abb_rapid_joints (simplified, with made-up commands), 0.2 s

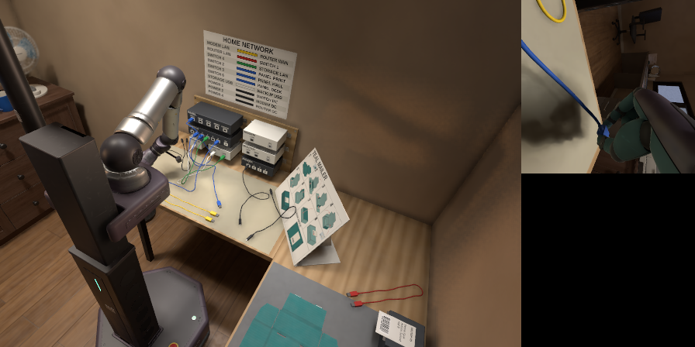R joints -12 73 15 92 31 57 149, 322 284 50, -13 66 -74, -98 -19 0, 2, tips 15 35 124, 16 59 125, 7 45 64, -10 42 57, -22 41 52. Torso joints 783. Base. Camera -411 -650 997, 71 29 -64, 45 -89 9
MoveAbsJ [-12.1,73.1,15.0,91.5,31.0,57.2,148.5], v10, fine, tool0;
g_MoveTo 2.4;
Set_thumb [14.8,34.6,124.0];
Set_index [15.7,59.3,125.3];
Set_middle [6.7,44.7,63.6];
Set_ring [-10.2,41.7,56.8];
Set_little [-21.5,40.8,51.7];
Set_torso [782.9];
Set_base [0.0,0.0,0.0];

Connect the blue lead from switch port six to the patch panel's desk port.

MoveAbsJ [-5.9,64.9,16.8,100.7,37.6,53.7,149.2], v300, fine, tool0;
g_MoveTo 0.2;
Set_thumb [17.9,60.9,113.0];
Set_index [20.6,33.5,113.4];
Set_middle [6.6,44.6,63.4];
Set_ring [-10.5,41.9,56.5];
Set_little [-21.5,41.8,50.7];
Set_base [-0.1,0.0,0.0];
